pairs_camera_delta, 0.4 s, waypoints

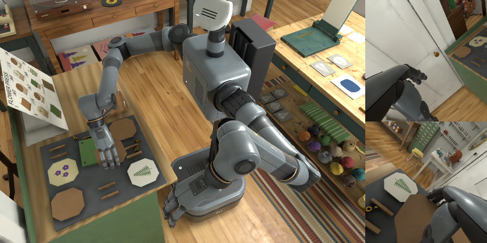R -297 128 1113, -5 65 76, 45 69 -57, 96, tips 17 -20 118, 30 112 121, 6 112 123, -18 110 120. L 16 209 701, 0 62 78, 92 -31 25, 96, tips 17 13 122, 29 -106 123, 6 -107 125, -18 -107 121. Base. Camera 1046, 0 -62 -78

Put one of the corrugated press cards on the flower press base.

R: position x=-19 y=-84 z=+68 rotation rx=+0.0 ry=+0.4 rz=+0.4 thumb thumb_x=+0 thumb_y=+3 thumb_z=+1 index index_x=+0 index_y=-3 index_z=+2 middle middle_x=+0 middle_y=-3 middle_z=+1 ring ring_x=+0 ring_y=-2 ring_z=+1 | L: position x=+1 y=+1 z=+0 | base forward=+0 left=+0 turn_left=+0.0
